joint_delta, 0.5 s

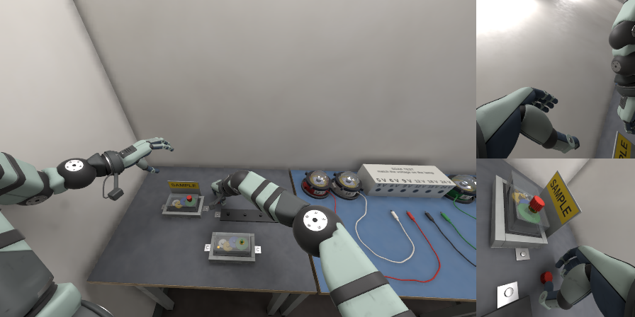R joints 89 -23 66 43 37 -4 -65, 536 228 17, -1 2 -100, 63 77 1, 18, tips 14 18 91, 14 61 91, 5 37 63, -8 34 56. L joints 163 33 -51 119 -70 -2 -65, 465 366 259, 58 -28 -77, -70 33 -64, 67, tips 12 1 104, 17 -79 105, 3 -79 105, -11 -79 102. Torso joints 687. Base. Camera 135 27 628, 72 21 -66, 28 -96 0

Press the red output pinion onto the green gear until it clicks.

R432499608441544560367498t500502500i500498500m500499499r500500500 L500501500500500500499499t500500500i500500500m500500500r500500500
